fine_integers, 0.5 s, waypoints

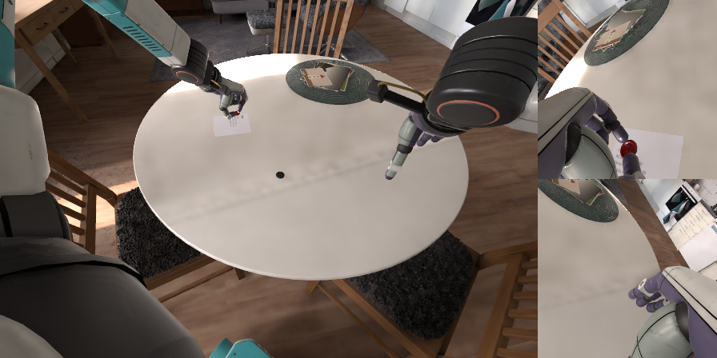R 519 6 166, 0 0 -100, 100 0 0, 93, tips 15 -10 122, 21 103 119, 4 105 123, -13 105 119, -28 101 98. L 559 462 49, 0 0 -100, -100 0 0, 0, tips 18 -32 105, 19 -62 104, 7 -32 72, -8 -29 67, -17 -31 59. Camera 134 43 460, 51 35 -78, 57 -82 0
51920,602,16596,-22214,-22209,8,9310,1482,-971,12204,2128,10338,11906,393,10507,12291,-1256,10536,11947,-2838,10149,9843,55880,46187,4915,-22168,22248,-33,0,1793,-3216,10450,1872,-6179,10443,668,-3228,7231,-826,-2853,6670,-1711,-3106,5862

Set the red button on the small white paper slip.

51921,620,16584,-22212,-22207,12,9310,1481,-970,12204,2128,10337,11907,393,10506,12291,-1256,10535,11947,-2838,10148,9843,55794,49140,764,-22181,22220,37,0,1726,-3443,10232,1957,-5659,10181,663,-3226,7215,-841,-2852,6504,-1660,-3114,5940
